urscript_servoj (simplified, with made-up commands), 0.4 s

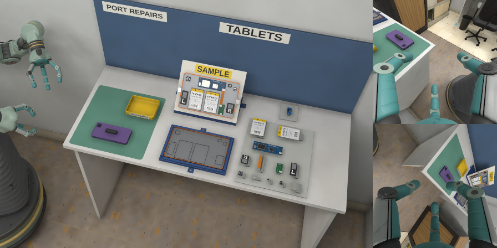R joints 87 69 -52 135 124 -102 111, 426 -249 230, 53 32 -79, 85 -28 45, 59, tips 0 -43 147, 30 17 147, -30 17 147. L joints 49 21 -23 108 -128 108 -115, 492 19 147, 6 -85 -52, -79 -36 49, 99, tips 0 58 147, 49 -29 147, -49 -29 147. Torso joints 253. Base. Camera 724 -1345 1499, 16 59 -79, 97 -26 0
right: servoj([1.5235, 1.2041, -0.9092, 2.3578, 2.1607, -1.7774, 1.9324])
right: rq_move(150)
right: set_thumb([0.000, -0.043, 0.147])
right: set_index([0.030, 0.017, 0.147])
right: set_middle([-0.030, 0.017, 0.147])
left: servoj([0.8528, 0.3736, -0.3934, 1.8820, -2.2319, 1.8833, -2.0084])
left: rq_move(77)
left: set_thumb([0.000, 0.058, 0.147])
left: set_index([0.049, -0.029, 0.147])
left: set_middle([-0.049, -0.029, 0.147])
set_torso([0.253])
set_base([0.000, 0.000, 0.0000])

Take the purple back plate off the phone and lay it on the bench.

right: servoj([1.5024, 1.0869, -0.9492, 2.3018, 2.2295, -1.8608, 1.6869])
right: rq_move(243)
right: set_thumb([0.000, -0.022, 0.142])
right: set_index([0.010, 0.006, 0.138])
right: set_middle([-0.010, 0.006, 0.138])
left: servoj([0.8391, 0.3104, -0.3952, 1.8862, -2.2779, 1.9278, -1.8588])
left: rq_move(74)
left: set_index([0.050, -0.030, 0.147])
left: set_middle([-0.050, -0.030, 0.147])
